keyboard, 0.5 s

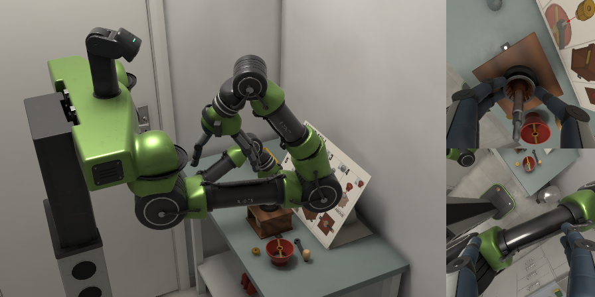R -21 719 1066, 5 100 3, 98 -4 -18, 126, tips 0 -75 146, 12 74 147, -12 74 147. L 123 1210 1547, -1 100 1, 98 1 -22, 44, tips 0 30 145, 12 -31 147, -12 -31 146. Base. Camera 2103, -2 54 84, 100 4 0

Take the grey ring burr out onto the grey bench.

L> a1 r84 w1 x15
